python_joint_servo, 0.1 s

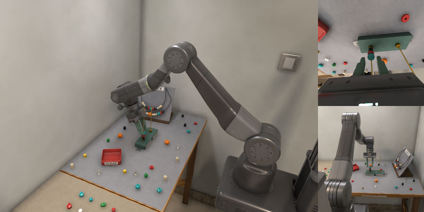R joints 3 60 61 -1 84 -3, 595 -100 89, -42 0 -91, 0 -100 0, 32. Torso joints 443. Base. Camera 162 775 748, 33 -82 -47, -91 -40 5
arm.servo_j([0.055, 1.052, 1.061, -0.024, 1.465, -0.051])
arm.gripper.move(0.032)
torso.move(0.443)
base.move(0.000, 0.000, 0.000)

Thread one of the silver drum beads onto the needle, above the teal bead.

arm.servo_j([0.052, 1.052, 1.016, -0.022, 1.511, -0.049])
